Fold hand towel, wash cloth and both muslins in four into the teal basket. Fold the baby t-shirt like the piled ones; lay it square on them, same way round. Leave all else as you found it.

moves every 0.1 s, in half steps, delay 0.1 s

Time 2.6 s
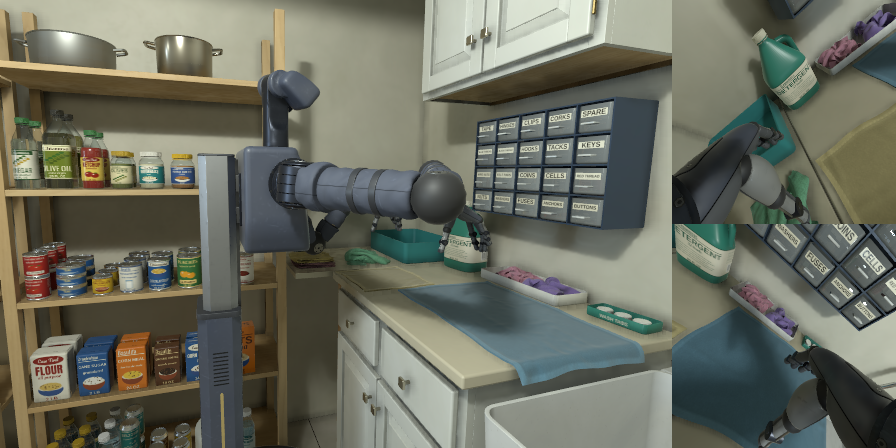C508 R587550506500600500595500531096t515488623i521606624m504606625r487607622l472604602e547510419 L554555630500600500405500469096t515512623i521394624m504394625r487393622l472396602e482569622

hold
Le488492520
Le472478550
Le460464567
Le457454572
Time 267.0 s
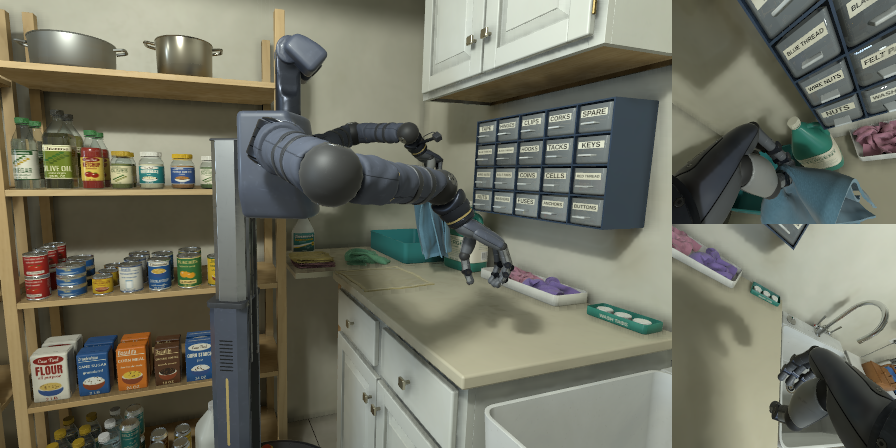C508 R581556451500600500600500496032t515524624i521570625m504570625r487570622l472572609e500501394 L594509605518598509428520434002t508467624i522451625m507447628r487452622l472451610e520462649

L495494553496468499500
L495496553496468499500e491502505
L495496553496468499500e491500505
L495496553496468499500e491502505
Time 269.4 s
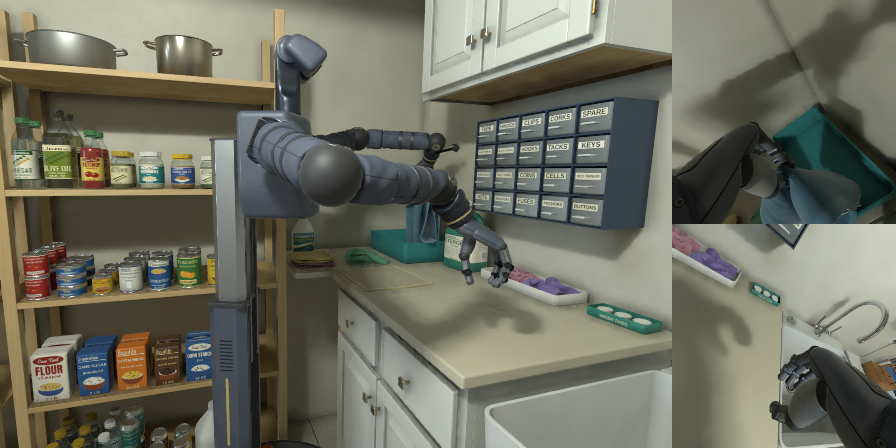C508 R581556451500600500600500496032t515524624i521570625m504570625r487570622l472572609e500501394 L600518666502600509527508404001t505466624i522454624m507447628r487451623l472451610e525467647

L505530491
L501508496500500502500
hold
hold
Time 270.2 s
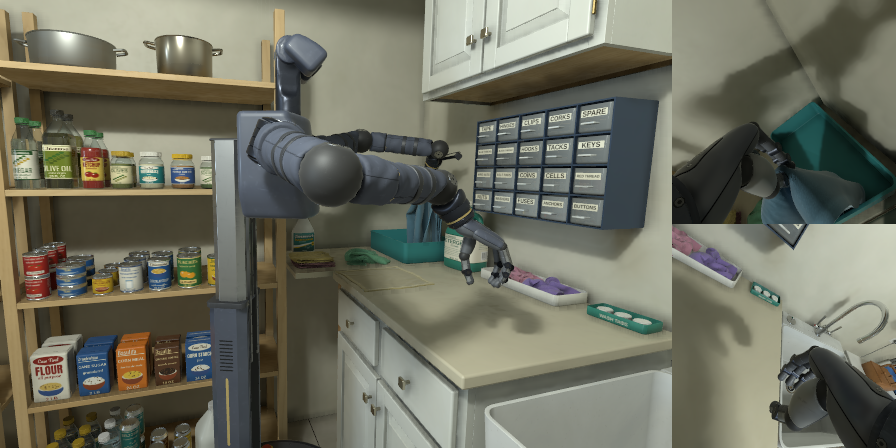C508 R581556451500600500600500496032t515524624i521570625m504570625r487570622l472572609e500501394 L601523665500600509527509404001t505466624i522454624m507447628r487452623l472451610e528469646

L496496513485500496500
L494496515483500494500
L494496517481500492500e481496512
L492498517479500495500e479498513
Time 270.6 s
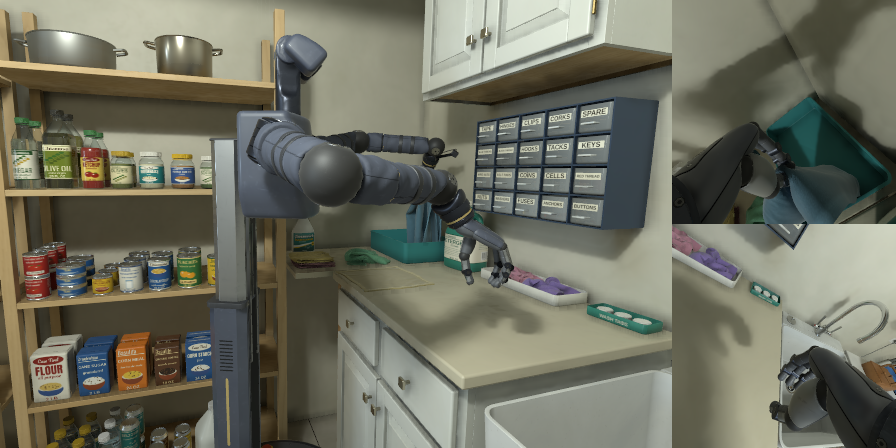C508 R581556451500600500600500496032t515524624i521570625m504570625r487570622l472572609e500501394 L600523667503600498527497404001t505467624i521454624m507447628r487452623l472451610e525470648

L492498517479500495500
L492498519477500493500
L495496521477500493500t513463484
L492498519477500493500
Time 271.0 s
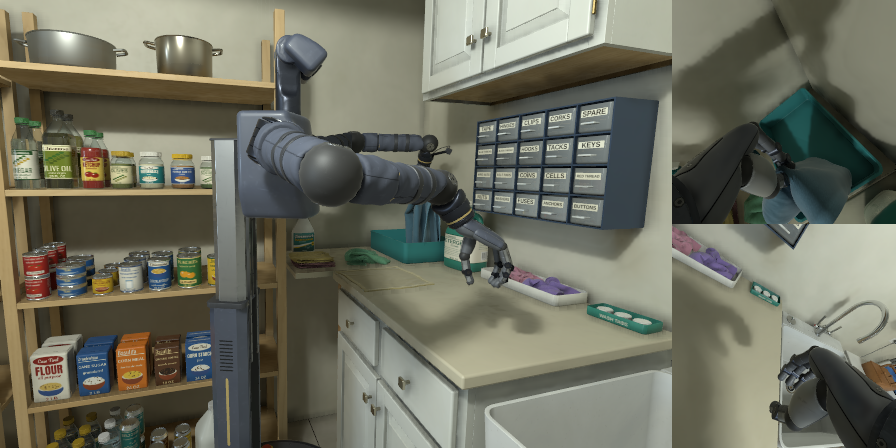C508 R581556451500600500600500496032t515524624i521570625m504570625r487570622l472572609e500501394 L599523670508598482526480406001t506467624i521454624m507447628r487452622l472451610e521470651

L492498517477500493500
L492498519479500493500
L494498519479500493500
L494500517479500495500
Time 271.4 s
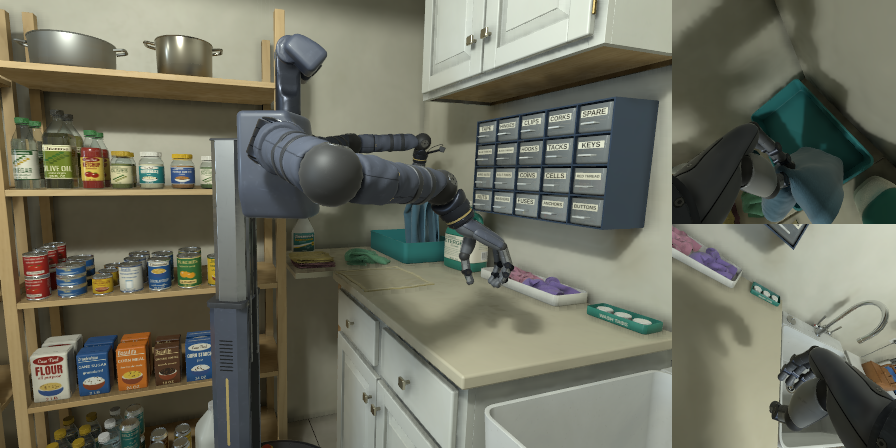C508 R581556451500600500600500496032t515524624i521570625m504570625r487570622l472572609e500501394 L597522674513593466524464410001t506467624i521455624m507447628r487452622l472451610e517472653

L494500515481502494500
L496500513483502494500
L495498511487500496500
hold
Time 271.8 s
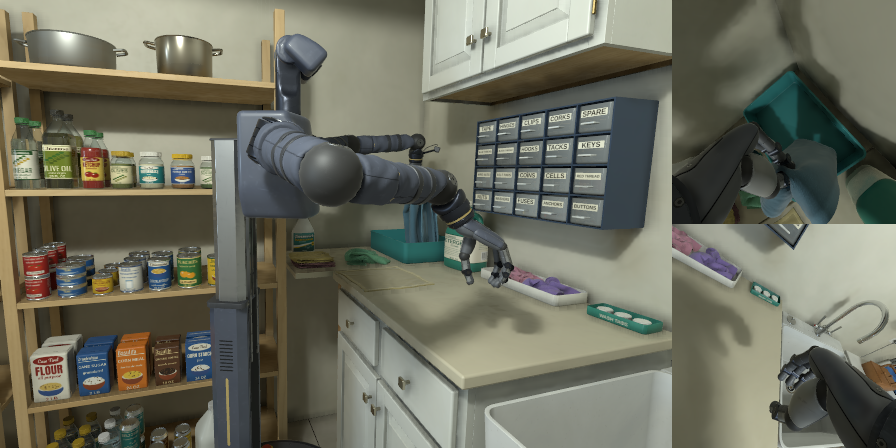C508 R581556451500600500600500496032t515524624i521570625m504570625r487570622l472572609e500501394 L596522677517587454522451416001t506467624i521455624m507447628r487453622l472451610e516473654

hold
hold
hold
hold
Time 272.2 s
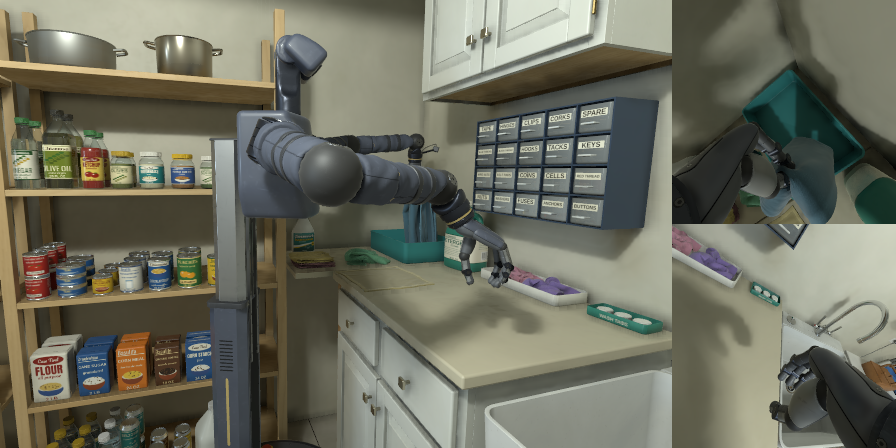C508 R581556451500600500600500496032t515524624i521570625m504570625r487570622l472572609e500501394 L596522677517587453522450416001t506467624i521455624m507447628r487453622l472451610e516474654

hold
hold
hold
hold
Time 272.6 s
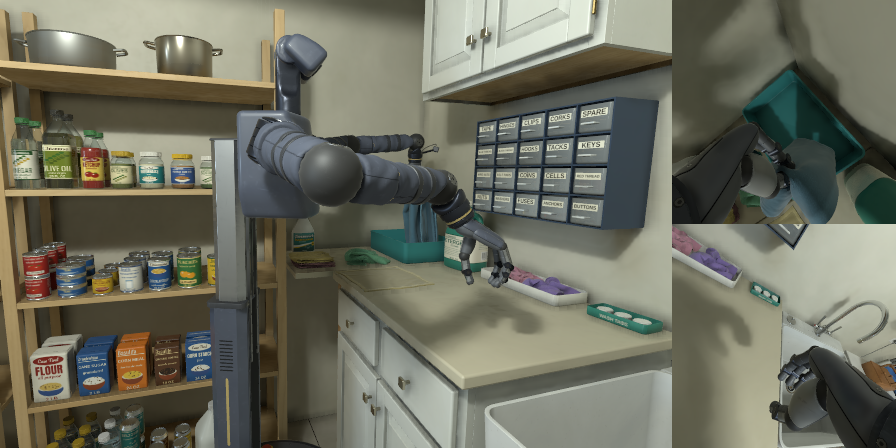C508 R581556451500600500600500496032t515524624i521570625m504570625r487570622l472572609e500501394 L596522677517587453522450416001t506467624i521455624m507447628r487453622l472451610e516474654

hold
hold
hold
hold
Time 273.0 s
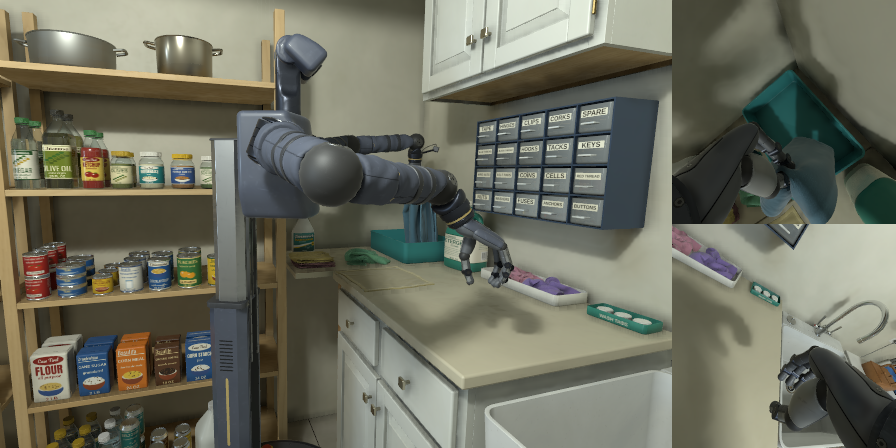C508 R581556451500600500600500496032t515524624i521570625m504570625r487570622l472572609e500501394 L596522677517587453522450416001t506467624i521455624m507447628r487453622l472451610e516474654

hold
hold
hold
hold
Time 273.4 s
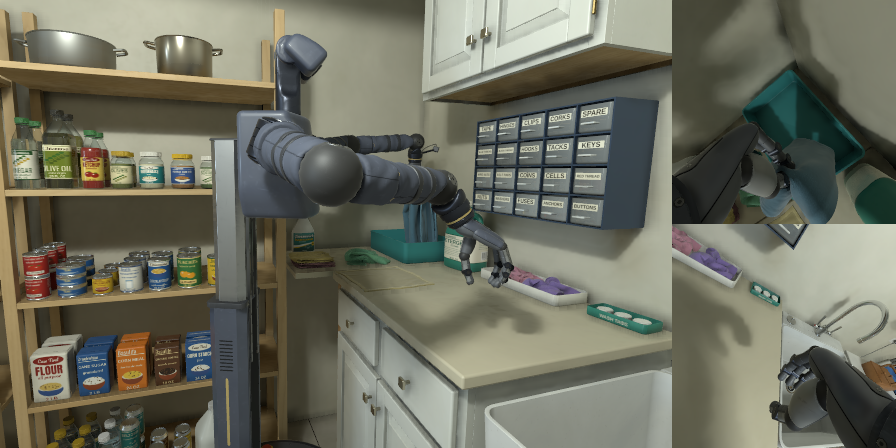C508 R581556451500600500600500496032t515524624i521570625m504570625r487570622l472572609e500501394 L596522677517587453522450416001t506467624i521455624m507447628r487453622l472451610e516474654

hold
hold
hold
hold
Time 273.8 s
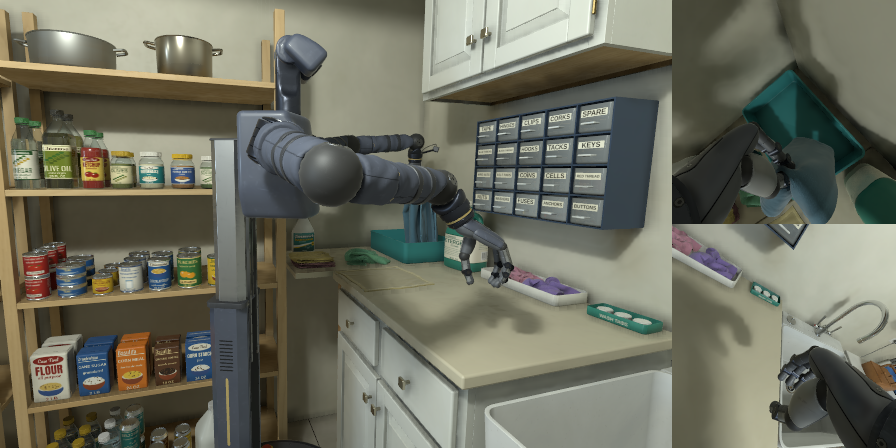C508 R581556451500600500600500496032t515524624i521570625m504570625r487570622l472572609e500501394 L596522677517587453522450416001t506467624i521455624m507447628r487453622l472451610e516474654

hold
hold
hold
hold
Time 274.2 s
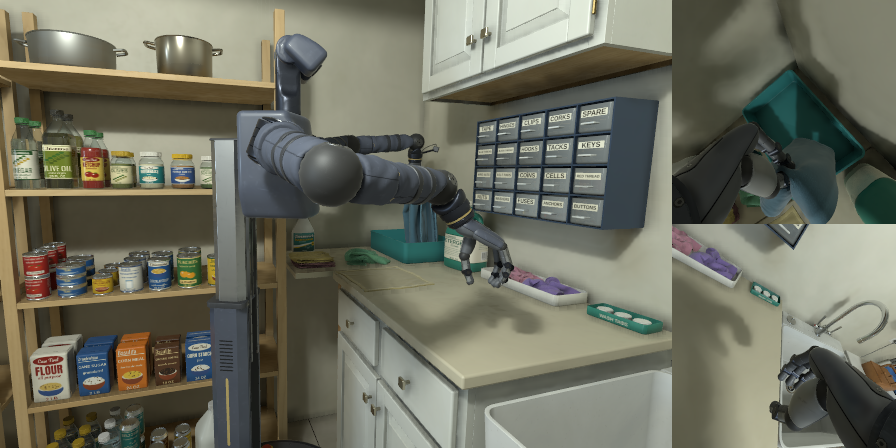C508 R581556451500600500600500496032t515524624i521570625m504570625r487570622l472572609e500501394 L596522677517587453522450416001t506467624i521455624m507447628r487453622l472451610e516474654

hold
Lm498509495r501499499l500497500
Lm498493500r501494500l499495500
Lr501494500l496489503
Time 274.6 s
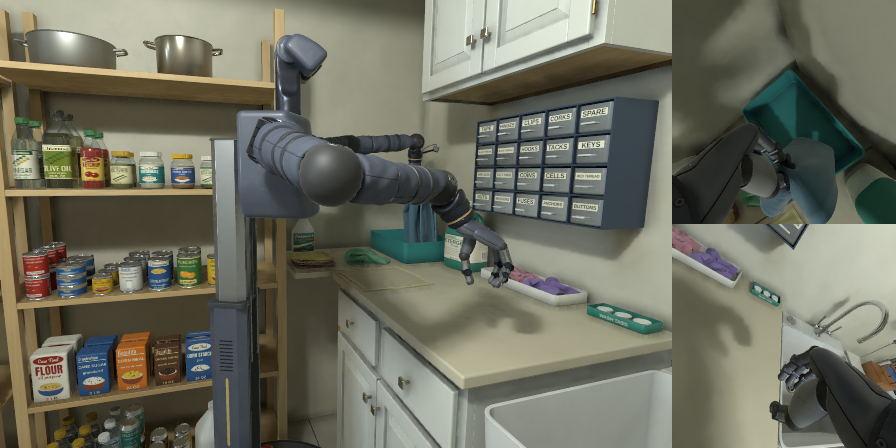C508 R581556451500600500600500496032t515524624i521570625m504570625r487570622l472572609e500501394 L596522677517587453522450416001t506467624i521454624m505446628r487451622l472450609e516474654

Lm499493500r501494500l497489502
Lm499493499r501494500l497488502
Lm500493499r501494499l498488501
Lm500493499r501494499l499487500
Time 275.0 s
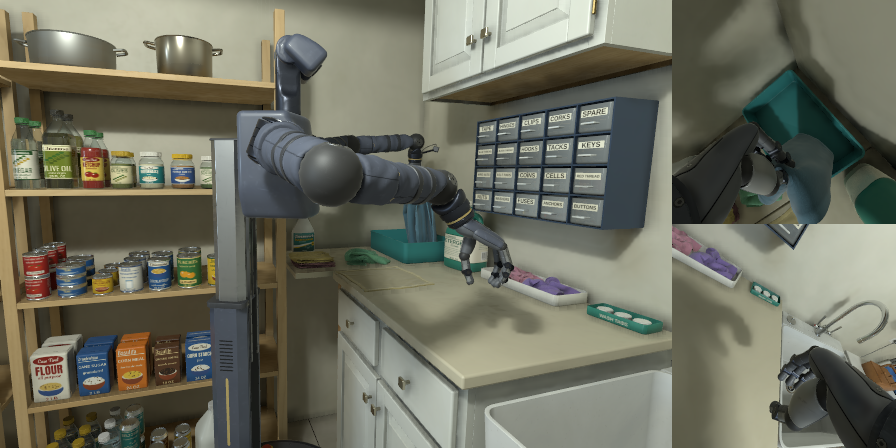C508 R581556451500600500600500496032t515524624i521570625m504570625r487570622l472572609e500501394 L596522677517587453522450416003t506461623i522451625m504434628r488441623l468436612e516474654

Lm500494499r500493500l500487499
Lm500494499r500491500l501488498
Lm500494498r499491500l501487498
Lm500493498r499491500l503490498
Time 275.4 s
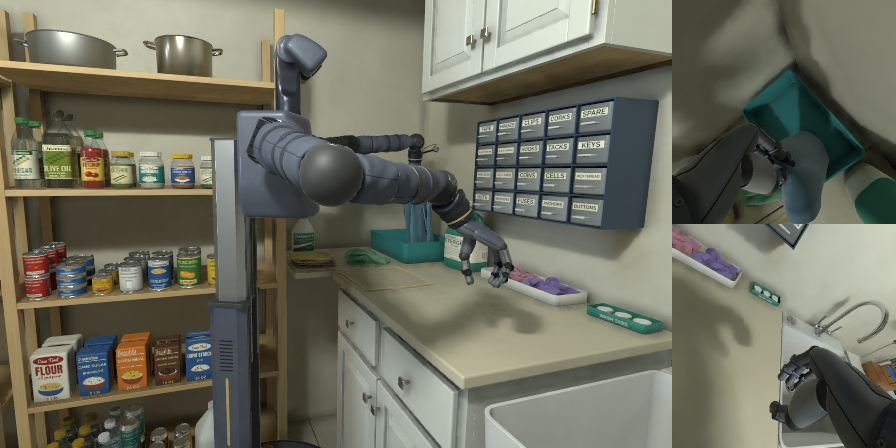C508 R581556451500600500600500496032t515524624i521570625m504570625r487570622l472572609e500501394 L596522677517587453522450416003t506457622i523450626m504426627r489431622l468419611e516474654

Lm500494499r499490500l504494498
Lr500490500
Lr500490499
Lr500493499
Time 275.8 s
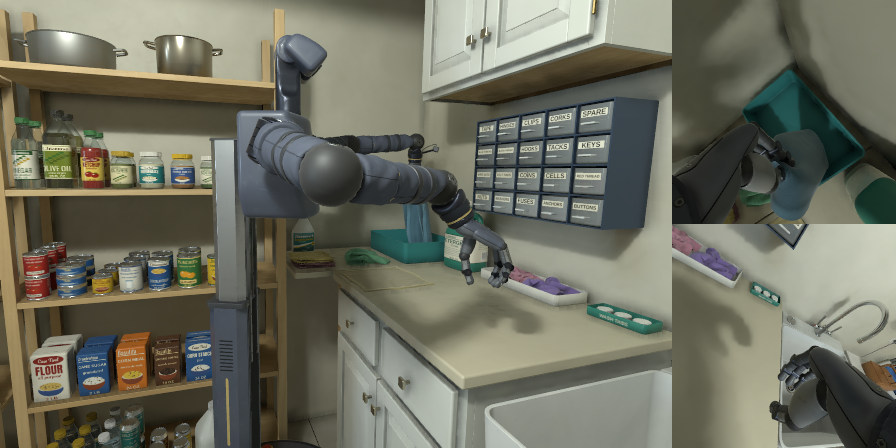C508 R581556451500600500600500496032t515524624i521570625m504570625r487570622l472572609e500501394 L596522677517586453522450416003t505453620i523449626m504420625r488418622l472411609e516474654

hold
hold
hold
hold
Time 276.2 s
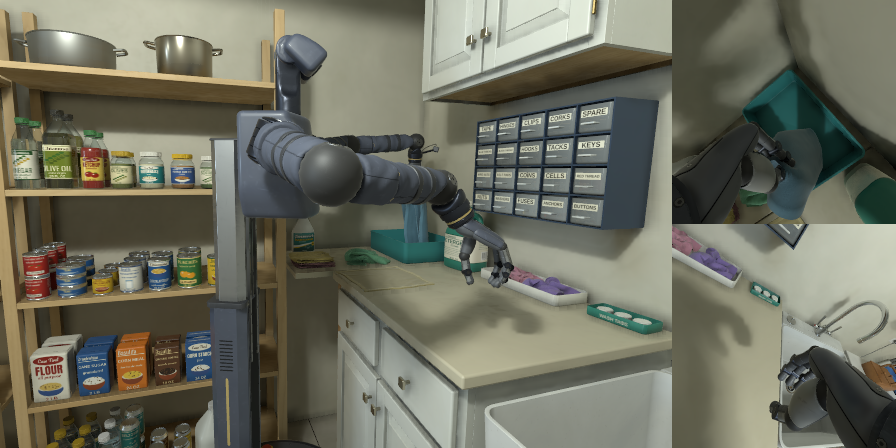C508 R581556451500600500600500496032t515524624i521570625m504570625r487570622l472572609e500501394 L596522677517586453522450416002t505452620i523449626m504419625r488413621l472411609e516474654

hold
hold
hold
hold
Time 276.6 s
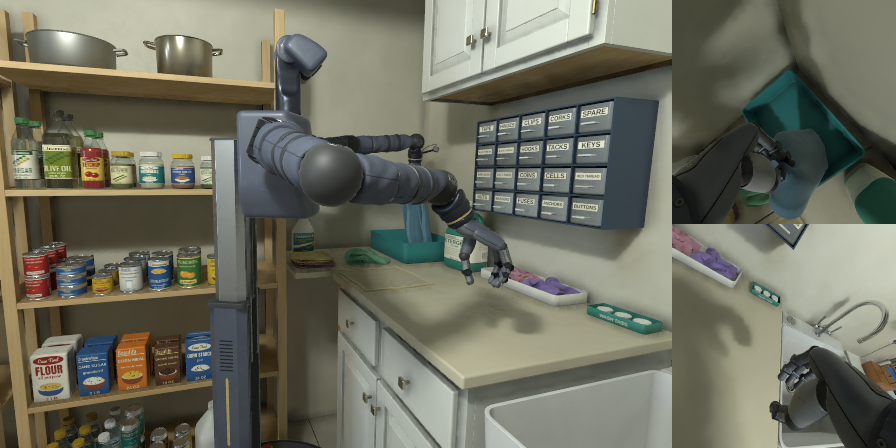C508 R581556451500600500600500496032t515524624i521570625m504570625r487570622l472572609e500501394 L596522677517586453522450416002t505452620i523449626m504419625r488413621l472411609e516474654

hold
hold
hold
hold
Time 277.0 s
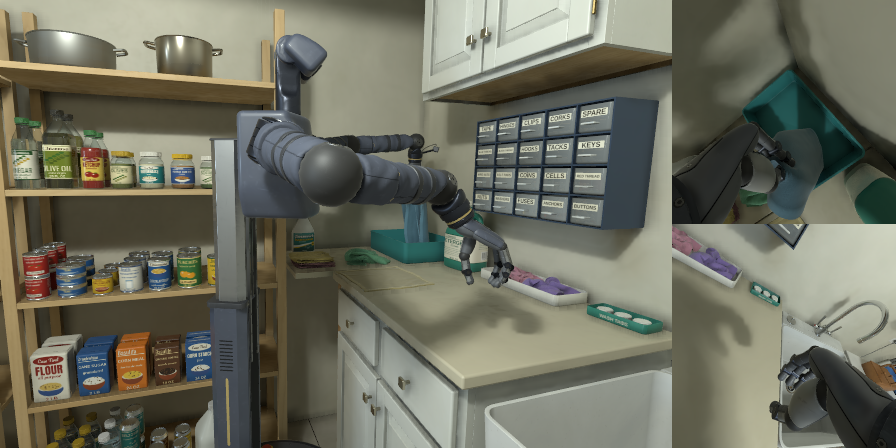C508 R581556451500600500600500496032t515524624i521570625m504570625r487570622l472572609e500501394 L596522677517586453522450416002t505452620i523449626m504419625r488413621l472411609e516474654

hold
hold
hold
hold
